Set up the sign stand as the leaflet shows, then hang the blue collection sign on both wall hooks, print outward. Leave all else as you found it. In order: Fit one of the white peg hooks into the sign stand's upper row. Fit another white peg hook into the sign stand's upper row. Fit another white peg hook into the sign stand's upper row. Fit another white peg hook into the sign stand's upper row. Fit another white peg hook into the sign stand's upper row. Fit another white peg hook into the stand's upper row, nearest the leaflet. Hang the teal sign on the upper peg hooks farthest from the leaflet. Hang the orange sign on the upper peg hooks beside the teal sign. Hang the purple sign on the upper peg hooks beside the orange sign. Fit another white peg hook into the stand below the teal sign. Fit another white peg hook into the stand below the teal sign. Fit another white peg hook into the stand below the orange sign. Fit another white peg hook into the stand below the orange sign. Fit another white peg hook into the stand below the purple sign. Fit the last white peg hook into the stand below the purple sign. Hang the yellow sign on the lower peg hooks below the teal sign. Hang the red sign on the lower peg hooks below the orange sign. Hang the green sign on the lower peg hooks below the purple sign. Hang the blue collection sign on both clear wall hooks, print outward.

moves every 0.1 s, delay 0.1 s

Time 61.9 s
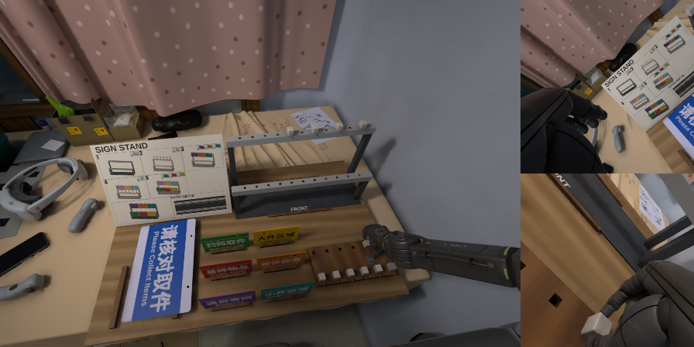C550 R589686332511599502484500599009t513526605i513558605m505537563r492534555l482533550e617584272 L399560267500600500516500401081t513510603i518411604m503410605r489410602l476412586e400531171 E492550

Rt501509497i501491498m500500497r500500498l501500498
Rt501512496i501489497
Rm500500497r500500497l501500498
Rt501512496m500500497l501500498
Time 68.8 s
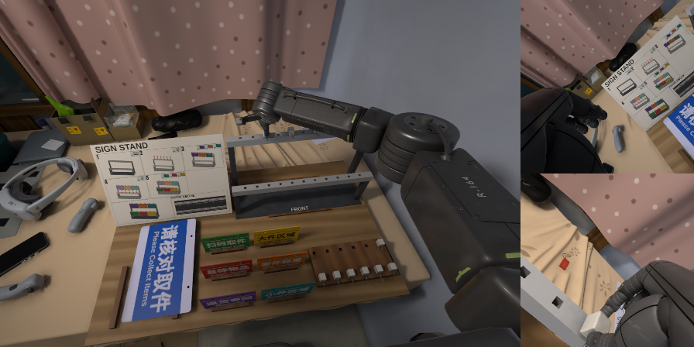C550 R504619390510599506487495599007t514528604i514556605m506538553r491536547l482535543e562566317 L399560266500600500516500401081t513510603i518411604m503410605r489410602l476412586e401531170 E492550

Rt500498500i500502500
Rt500497500i500502500
Rt500493500i500505500m500499501r500499501l500500501
Rt500491500m500499504r500500503l500499503
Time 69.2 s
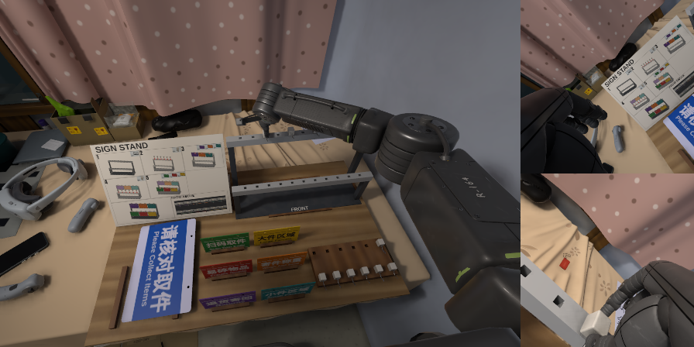C550 R504619390510599506487495599010t513526604i514558605m506538553r491536547l482535543e562566317 L399560266500600500516500401081t513510603i518411604m503410605r489410602l476412586e401531170 E492550

Rt499494500i499502500m500500505r500500504l500499502
Ri499499500m500500505r500499503l501499504
R501498499m500500505r500498504l501499503
R501491499m500499504l501499503
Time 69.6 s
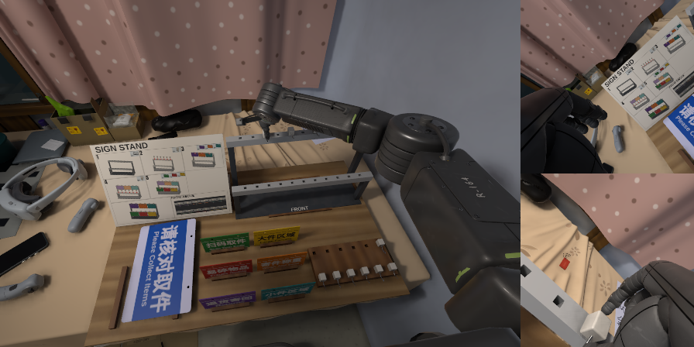C550 R504619390510599506487495599019t513518604i513562605m506538557r491535551l482534546e562566317 L399560266500600500516500401081t513510603i518411604m503410605r489410602l476412586e401531170 E492550

R502483496m500499503r500499503
R504477484l500500502
R507478468r500500502
R517489456e540493492
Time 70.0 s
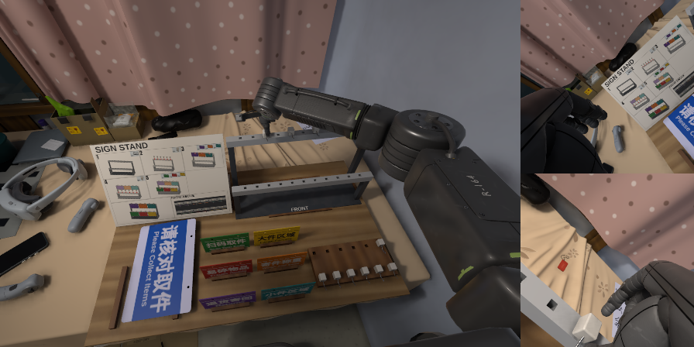C550 R504616390510599506487495599018t513518604i513561605m506536561r491534554l482533549e564564317 L399560266500600500516500401081t513510603i518411604m503410605r489410602l476412586e401531170 E492550

R528504450m500500501
R541519455
R550529463498500500500
R555534470
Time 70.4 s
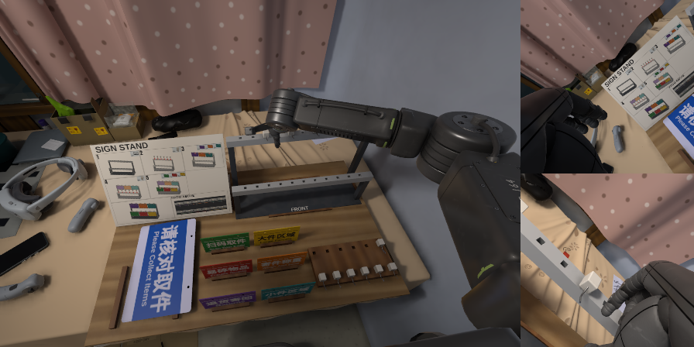C550 R511613376510599507487494599018t513518604i513561605m506536562r491534556l482533550e580564314 L399560266500600500516500401081t513510603i518411604m503410605r489410602l476412586e401531170 E492550

R556535472497499500500
R556535473e545505469
R556534473
R556534472
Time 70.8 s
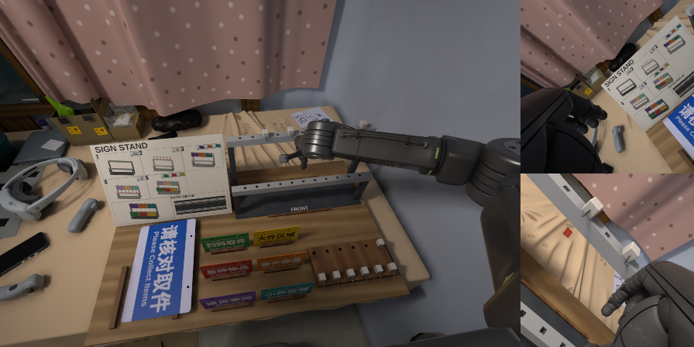C550 R529625365510599506486496599018t513518604i513561605m506536563r491534556l482533550e597568304 L399559266500600500516500401081t513510603i518411604m503410605r489410602l476412586e400531170 E492550

R555534472499500500500
R555534473
R555534473498500500500
R555534473
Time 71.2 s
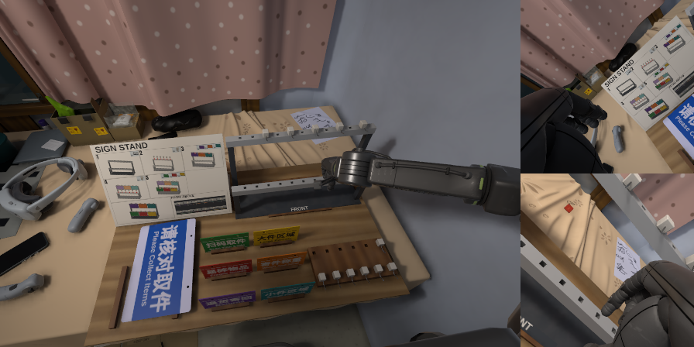C550 R551639356510599505486497599018t513518604i513561605m506536563r491534556l482533550e610569292 L399559266500600500516500401081t513510603i518411604m503410605r489410602l476412586e400531170 E492550

R555534473499499500500
R556533473
R555533473499499500500
R555533473
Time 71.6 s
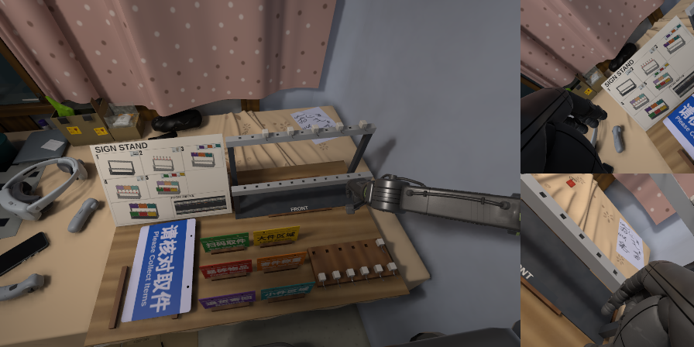C550 R571651347510599504485498599018t513518604i513561605m506536563r491534556l482533550e619568279 L399559267500600500516500401081t513510603i518411604m503410605r489410602l476412586e400531170 E492550

R554534473
R550533475499500499500
R544532478
R533532483e499507498
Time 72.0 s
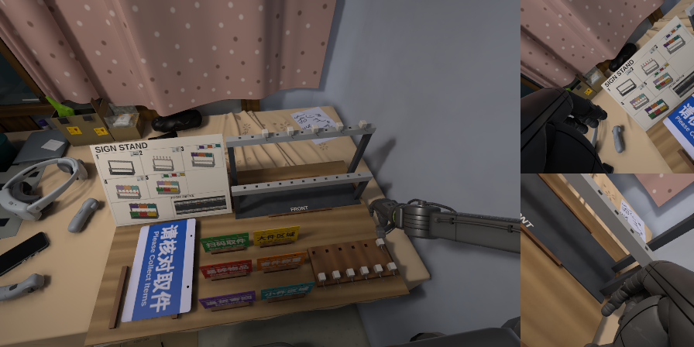C550 R590663338510599503484499599018t512518604i513561605m506536563r491534556l482533550e623568271 L399559267500600500516500401081t513510603i518411604m503410605r489410602l476412586e400531171 E492550

R523533488
R513531493
R507527496
R502517498500500500500
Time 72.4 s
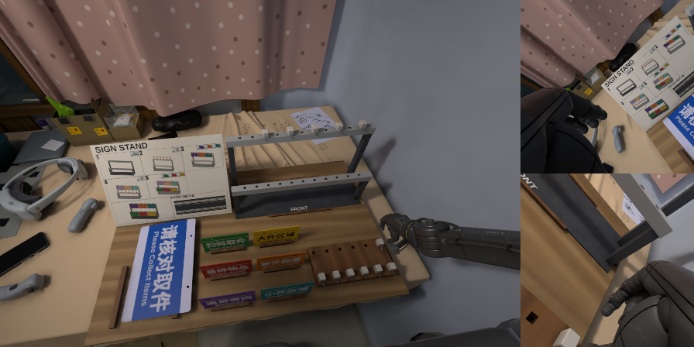C550 R600675334510599502484500599018t512518604i513561605m506536563r491534556l482533550e622572271 L399559267500600500516500401081t513510603i518411604m503410605r489410602l476412586e400531171 E492550

hold
hold
hold
hold
hold
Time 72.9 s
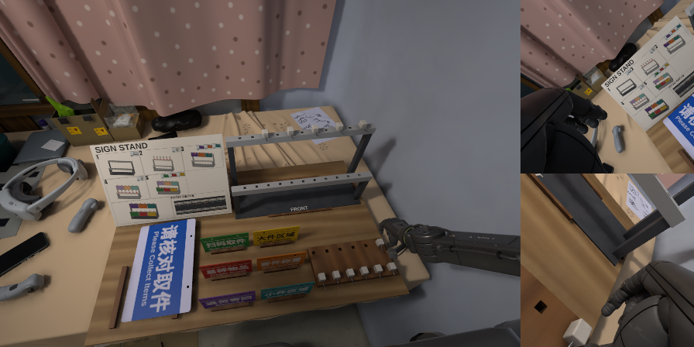C550 R600679333510599502484500599018t512518604i513561605m506536563r491534556l482533550e621575272 L399559267500600500516500401081t513510603i518411604m503410605r489410602l476412586e400531171 E492550

R499499500
R498499501
hold
R499500500
hold
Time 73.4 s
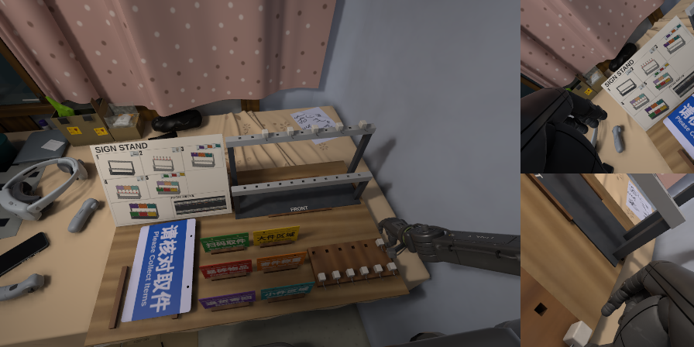C550 R600679334510599502484500599018t512518604i513561605m506536563r491534556l482533550e621575272 L399560267500600500516500401081t513510603i518411604m503410605r489410602l476412586e400531170 E492550

hold
R500507499t500502500i500498500
R500514499t501507499i501494499m500500499r500500499l500500499
R500519499t500502500i500499500m499500500r501500500l501500500
R500519499t500506499i500495499m500500499r500500499l500500499
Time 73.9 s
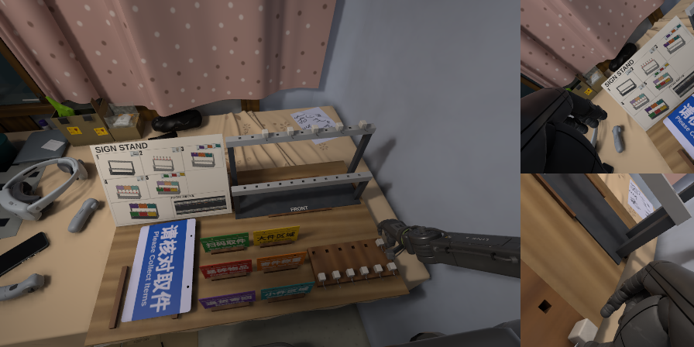C550 R600681334510599502484500599015t513520604i513559605m506536562r491534556l482533550e620577272 L399559267500600500516500401081t513510603i518411604m503410605r489410602l476412586e400531171 E492550

R499513499t499498501i499502501m500500501r500500501l500500501
hold
hold
Rt500503500i500497500
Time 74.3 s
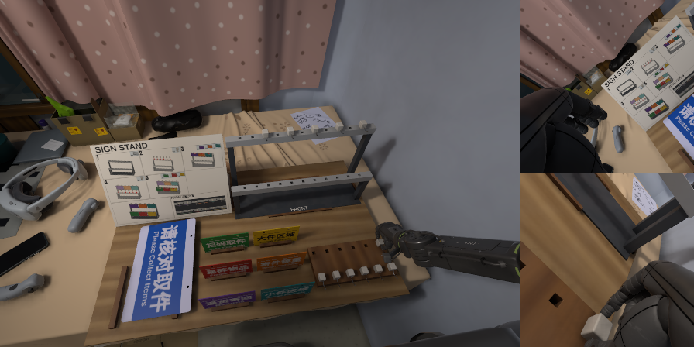C550 R600687333510599502484500599013t512521605i513558606m505536562r492534556l482533550e618581273 L399559267500600500516500401081t513510603i518411604m503410605r489410602l476412586e400531170 E492550

Rt500507500i500493500
Rr500500499l500500499
Rt500506500i500493500
Rt501504499i501495499m500500499
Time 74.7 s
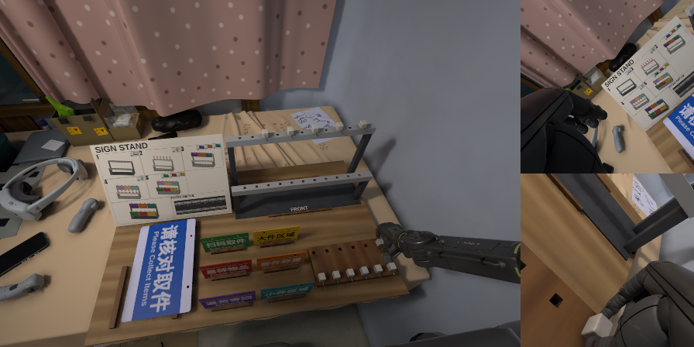C550 R600687333510599502484500599008t512525605i512555606m505536563r492534556l482533550e618581273 L399560267500600500516500401081t513510603i518411604m503410605r489410602l476412586e400531171 E492550

Rt501508497i502490497m500500498r500500499l501500499
Rt501513496i502486495m500500497r500500497l501500498
Rt501513495
Rt502515496i502487496m500500497l501500498
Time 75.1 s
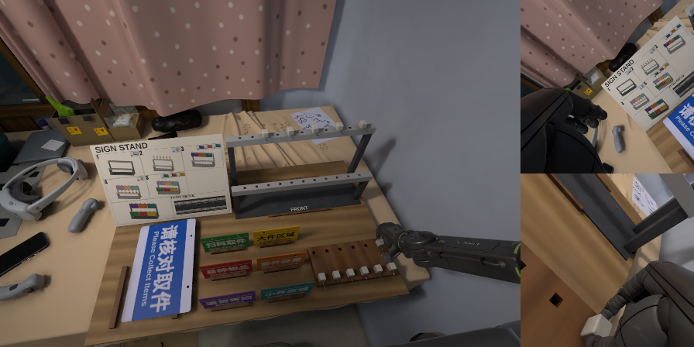C550 R600687333510599502484500599007t512525605i513553606m506536561r492534554l482533549e618581273 L399560267500600500516500401081t513510603i518411604m503410605r489410602l476412586e400531170 E492550

Rm500500497r500500498l501500498
Rt501514496r500500498
Rm500500497r500500498l500500498
hold
Rm500500497r500500498l500500498
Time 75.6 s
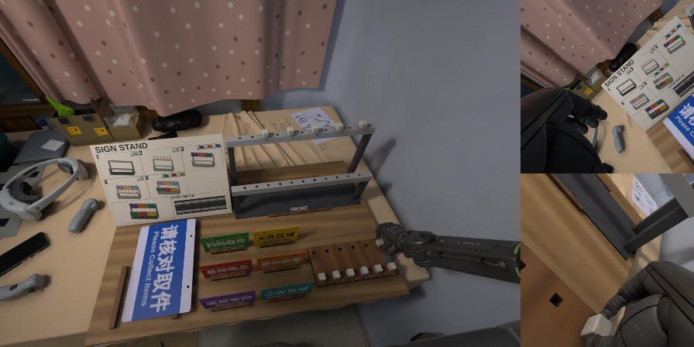C550 R600687333510599502484500599007t512525605i513553606m506536557r492533551l483533546e618581273 L399560267500600500516500401081t513510603i518411604m503410605r489410602l476412586e400531171 E492550

R500499500
R500493500
R500486500t502514496m500501498r500501498l500501499
R500479500
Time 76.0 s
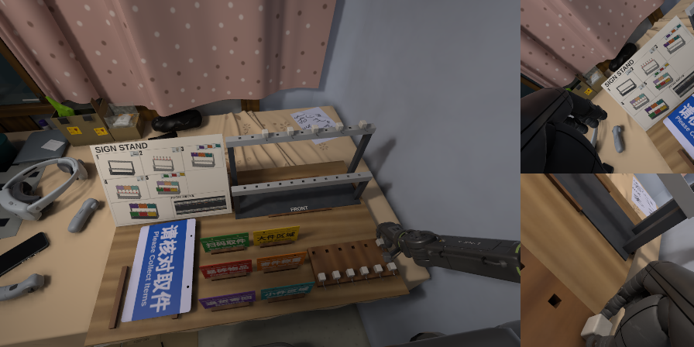C550 R600685333510599502484500599007t512525605i513553606m506536554r492533549l482533544e618580273 L399559267500600500516500401081t513510603i518411604m503410605r489410602l476412586e400531170 E492550

R499474500
R492467502
R482462506
R467462512
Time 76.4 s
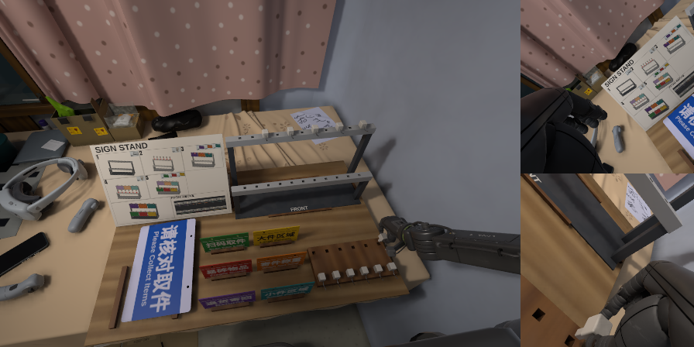C550 R599677334511599502484500599007t513525605i513553606m506537553r492534548l482534544e621574272 L399559267500600500516500401081t513510603i518411604m503410605r489410602l476412586e400531170 E492550

R455464516
R446467520r499501499l500501499e493495519
R443468521
R443468521
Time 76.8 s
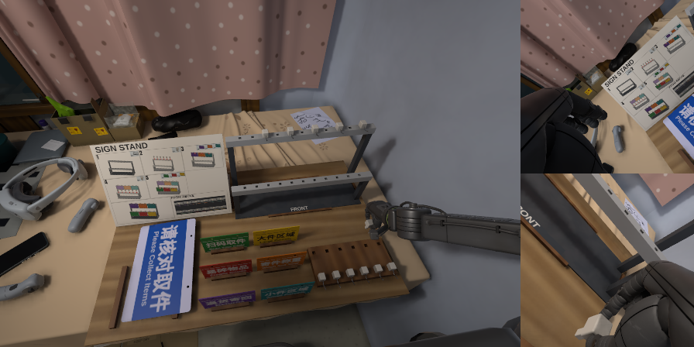C550 R583663340510599502484500599007t513525605i513553606m506537553r492535547l482534543e621569275 L399559267500600500516500401081t513510603i518411604m503410605r489410602l476412586e400531171 E492550

R443467521
R443467521
R443467521
R442467521e474501534
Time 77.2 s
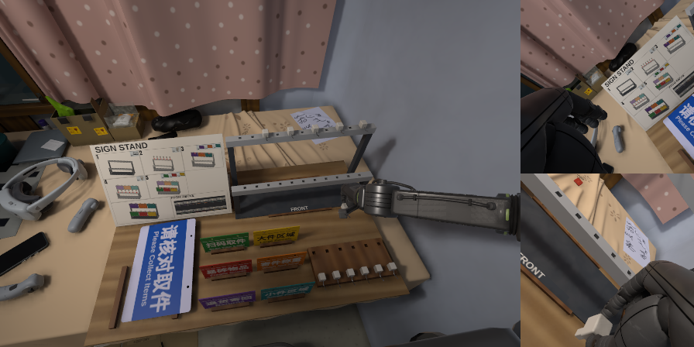C550 R562651347510599502484500599007t513525605i513553606m506537553r491535547l482535543e616570284 L399559267500600500516500401081t513510603i518411604m503410605r489410602l476412586e400531170 E492550

R443467521e471500535
R443468521e467499536
R443468520e464499535
R443467520e462496534
